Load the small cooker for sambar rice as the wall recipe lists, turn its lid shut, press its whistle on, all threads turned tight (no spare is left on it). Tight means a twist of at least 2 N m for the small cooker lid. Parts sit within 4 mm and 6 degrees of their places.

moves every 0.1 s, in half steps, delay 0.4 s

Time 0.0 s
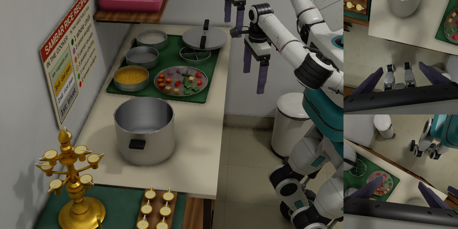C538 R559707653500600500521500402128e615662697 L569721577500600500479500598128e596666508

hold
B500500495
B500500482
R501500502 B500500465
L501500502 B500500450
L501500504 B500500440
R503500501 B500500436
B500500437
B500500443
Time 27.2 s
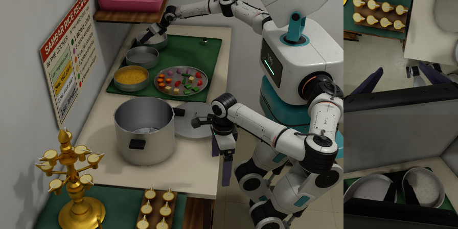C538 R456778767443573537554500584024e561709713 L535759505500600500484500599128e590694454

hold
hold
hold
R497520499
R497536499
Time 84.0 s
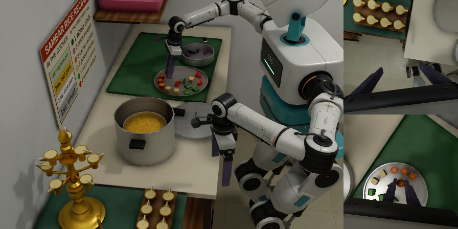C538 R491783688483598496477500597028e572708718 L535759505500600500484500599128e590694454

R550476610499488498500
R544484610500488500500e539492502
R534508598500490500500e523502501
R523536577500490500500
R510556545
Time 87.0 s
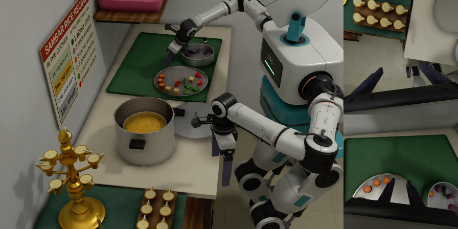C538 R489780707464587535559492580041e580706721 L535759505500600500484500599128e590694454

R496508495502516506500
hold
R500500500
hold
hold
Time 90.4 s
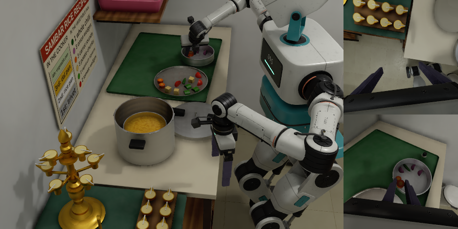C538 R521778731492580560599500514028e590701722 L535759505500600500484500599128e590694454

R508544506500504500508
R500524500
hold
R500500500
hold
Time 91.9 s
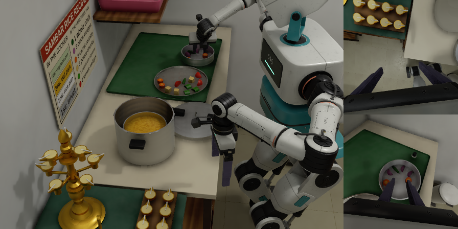C538 R527778734492580559599500512041e598697723 L535759505500600500484500599128e590694454

R408502418501472502500
R410502418501470502500e428530473
R410506418500468500500e431524470
R413516421500466500500e440522469
R424524428501466502500
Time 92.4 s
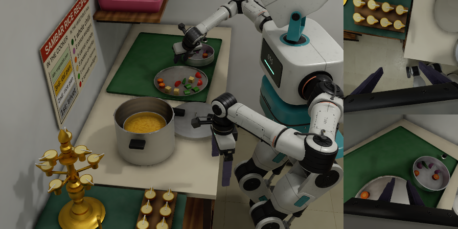C538 R502778710476580555592500540041e577708720 L535759505500600500484500599128e590694454

R454520454499476503500
R484512482498490501500
hold
R502502499
hold
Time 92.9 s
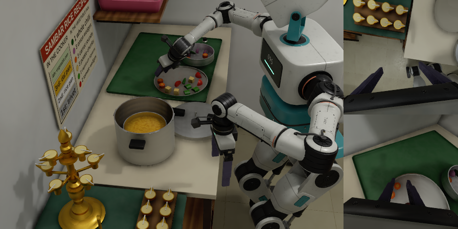C538 R480782689461580546576500565041e559716711 L535759505500600500484500599128e590694454

hold
hold
R500522500500500500497
R501542502
R501540502
R500526500500500500497
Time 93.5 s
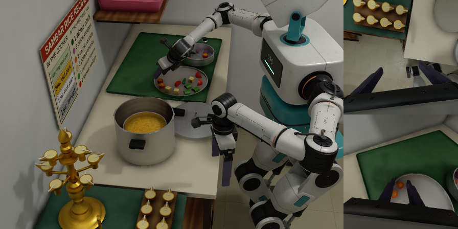C538 R479783688460580545575500567041e558716710 L535759505500600500484500599128e590694454

R500512500
R500504500500500500497
hold
R500500500500500500497
hold
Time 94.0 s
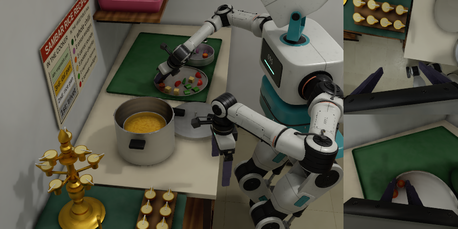C538 R479791688460580545575500567035e557719709 L535759505500600500484500599128e590694454

R500500500500500500497
hold
R500500500500500500497
R501494502500498500500
R509468510500490500500
R520442523500482500500
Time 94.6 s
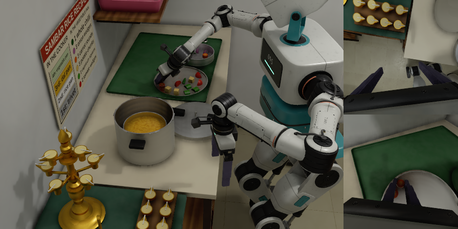C538 R479791688460580545575500567027e557719709 L535759505500600500484500599128e590694454

R544450551500472500497
R564470576500464500500
R574482585500464500500
R574486585500466500500
R576488587499466498500e637428502
R576488585497466499500
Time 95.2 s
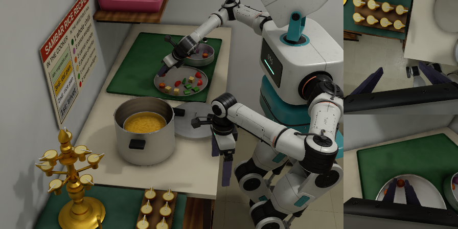C538 R484782694454580539565500576027e569712717 L535759505500600500484500599128e590694454

R568492575498468501500
R563496566500470500500
R553502554500472500500
R538514538500476500500e502458487
R526526529502480499500e506502500
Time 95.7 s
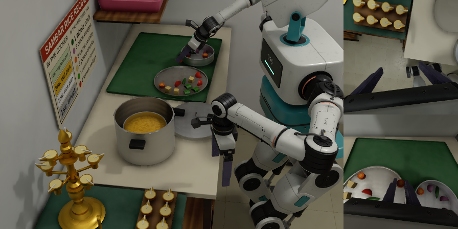C538 R505778718444580521536500593027e608691721 L535759505500600500484500599128e590694454

R525532526502482499500e527540506
R518536515500484500500e523546507
R508544504e497532509
R502538499500496500508e483514507
Re490504503
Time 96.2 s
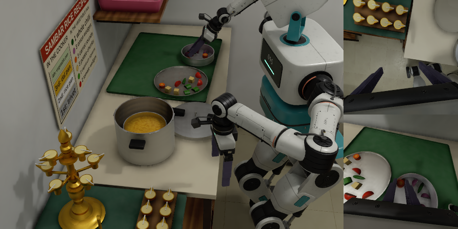C538 R518781732441580508513500599027e616680717 L535759505500600500484500599128e590694454

hold
hold
hold
hold
R500500500
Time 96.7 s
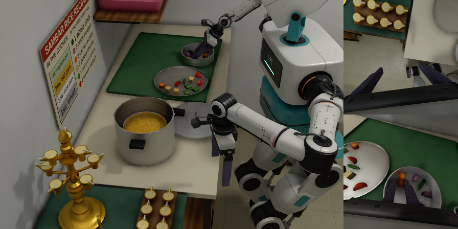C538 R520790734440580503505500600027e617687719 L535759505500600500484500599128e590694454

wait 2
R499468498499502498500
R499440492499504496500e515464487
R501448470496510487500e491448486
R498470448493518477500e461440490
R494482437491522473500
R493490418490524470500
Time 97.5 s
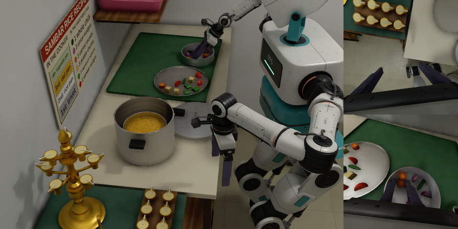C538 R520787734440580503506501600035e617685718 L535759505500600500484500599128e590694454

R490502398487528466500
R490508390487530466500
R492512389488530464500
R494524397488532462500
R496534409488532462500
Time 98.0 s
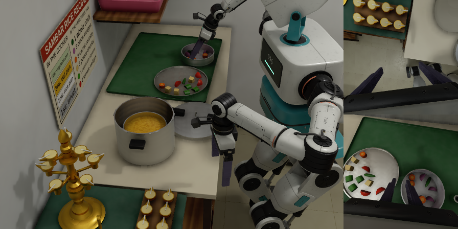C538 R520778719459591506522503597035e608673716 L535759505500600500484500599128e590694454

R498526442491520473500
R501512477496508489500
hold
hold
hold
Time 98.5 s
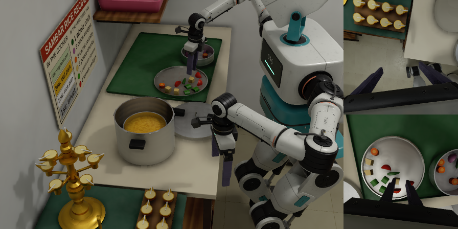C538 R518783690495600502551501586035e586697722 L535759505500600500484500599128e590694454

R500522500498502501497
R498542501498504501500
R498542501
R498528501500502500497
hold
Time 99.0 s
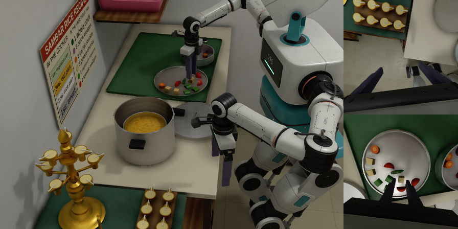C538 R518785687500600500554500584035e583703721 L535759505500600500484500599128e590694454

R500504500502500499497
R500500500
R500500500500500500497
hold
R500500500500500500497
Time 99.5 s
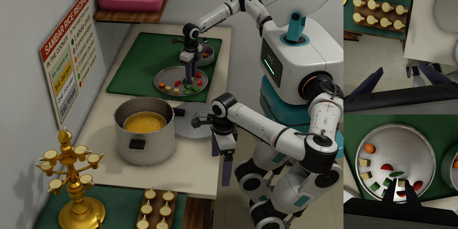C538 R518793687500600499556500583029e582706721 L535759505500600500484500599128e590694454

hold
R500500500500500500497
R501494502
R504466511500506500500
R504440526500512500500
R511442560500520500500
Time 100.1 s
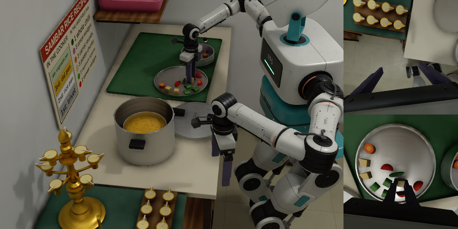C538 R517793687500600500556500583023e581706721 L535759505500600500484500599128e590694454

R517458593500526500500e544422499
R520474609500526500500e541436495
R522484613500524500500
R522492615500522500500
R522496615500522500500
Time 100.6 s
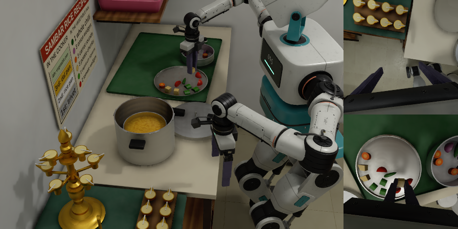C538 R519782697500600500565500576023e586696722 L535759505500600500484500599128e590694454

R524500612500524500500
R522510608502524499500
R517530591502522499497
R511550568502520499500
R506554538502514499500
